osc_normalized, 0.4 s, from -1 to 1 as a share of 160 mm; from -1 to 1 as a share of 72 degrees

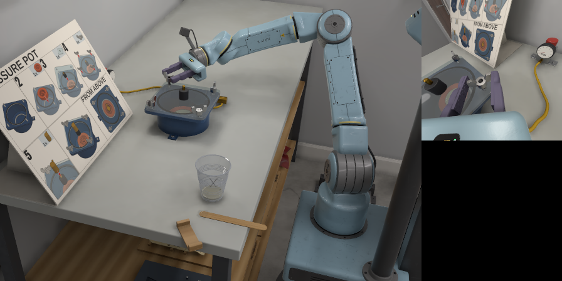R 607 -48 106, 65 74 -19, 76 -65 5, 40. Camera 132 1173 732, 22 -81 -55, -96 -29 3

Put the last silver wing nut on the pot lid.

[-0.001, 0.001, -0.024, 0.000, 0.000, 0.000, 0.13]
